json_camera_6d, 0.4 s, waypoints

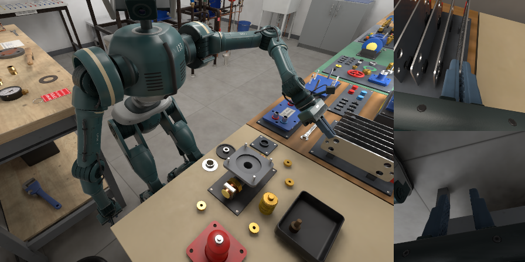R -456 470 1084, -19 58 79, -71 47 -52, 30. L 467 10 702, 59 81 -7, -71 47 -53, 4. Base. Camera 1354, 1 -74 -67
{"right": {"position": [-0.456, 0.470, 1.084], "rotation": [0.678, 0.659, -0.325, -0.710, 0.474, -0.521], "gripper": 0.030}, "left": {"position": [0.467, 0.010, 0.702], "rotation": [0.389, -0.361, -0.848, -0.710, 0.469, -0.525], "gripper": 0.004}, "base": [0.000, 0.000, 0.000]}

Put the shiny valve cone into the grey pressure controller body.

{"right": {"position": [-0.455, 0.470, 1.084], "rotation": [0.678, 0.659, -0.325, -0.710, 0.474, -0.521], "gripper": 0.030}, "left": {"position": [0.466, 0.014, 0.705], "rotation": [0.386, -0.364, -0.848, -0.711, 0.468, -0.525], "gripper": 0.000}, "base": [0.000, 0.000, 0.000]}
